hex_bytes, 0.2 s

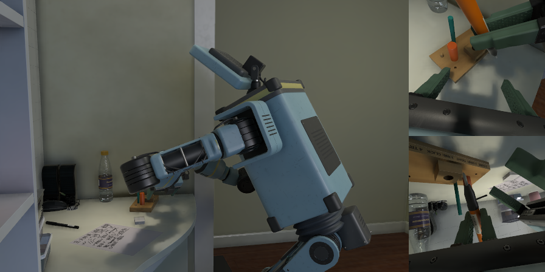R -216 387 1511, -68 51 -53, 61 1 -79, 14. L -179 435 1470, -35 71 61, 87 0 50, 96. Base. Camera 506, 0 13 99, 100 0 0

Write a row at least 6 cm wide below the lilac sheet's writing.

800800800800800800FF480080080080080080020E7F681B826
